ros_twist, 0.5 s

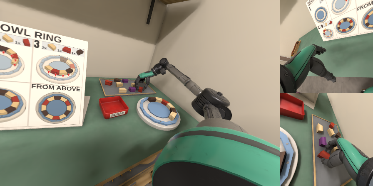R 510 -580 33, 0 1 -100, 81 58 1, 23, tips 15 27 124, 24 65 125, 6 65 125, -10 40 65, -21 39 59. L 433 148 124, 0 0 -100, -100 0 0, 96, tips 15 12 123, 21 -106 124, 4 -106 125, -13 -107 122, -28 -104 102. Base. Head -52 18. Camera 200 -74 314, 45 -75 -48, -75 -61 25

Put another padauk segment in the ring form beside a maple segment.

right_twist: {linear: {x: -0.001, y: 0.000, z: 0.105}, angular: {x: 0.00, y: 0.00, z: 0.00}}
right_gripper: {position: 0.007}
right_thumb: {thumb_x: 0.000, thumb_y: 0.007, thumb_z: -0.002}
right_index: {index_x: -0.001, index_y: -0.006, index_z: 0.000}
right_middle: {middle_x: -0.001, middle_y: -0.005, middle_z: 0.000}
right_ring: {ring_x: 0.000, ring_y: 0.000, ring_z: -0.007}
right_little: {little_x: -0.001, little_y: 0.000, little_z: -0.005}
left_twist: {linear: {x: 0.000, y: 0.000, z: 0.000}, angular: {x: 0.00, y: 0.00, z: 0.00}}
left_gripper: {position: 0.096}
left_thumb: {thumb_x: 0.000, thumb_y: 0.000, thumb_z: 0.000}
left_index: {index_x: 0.000, index_y: 0.000, index_z: 0.000}
left_middle: {middle_x: 0.000, middle_y: 0.000, middle_z: 0.000}
left_ring: {ring_x: 0.000, ring_y: 0.000, ring_z: 0.000}
left_little: {little_x: 0.000, little_y: 0.000, little_z: 0.000}
cmd_vel: {linear: {x: 0.000, y: 0.000}, angular: {z: 0.000}}
head: {pan: 0.00, tilt: 0.00}
